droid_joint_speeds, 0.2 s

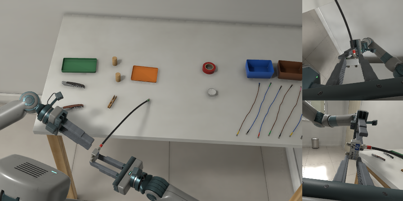R joints 6 56 -44 135 -136 9 -2, 445 -84 100, 50 86 -12, 86 -51 -1, 24. L joints 58 30 -66 97 128 -66 -161, 483 -59 155, -47 -83 -31, -15 -27 95, 40. Torso joints 703. Camera -272 -227 1383, 61 -4 -79, -2 -100 4

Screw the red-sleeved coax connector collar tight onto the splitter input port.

[0.42, 0.02, 0.23, 0.25, -0.01, 1.36, 0.59, 1.00, 0.43, 0.26, -0.14, 0.18, -0.31, -0.24, 0.36, 0.68, 0.000]
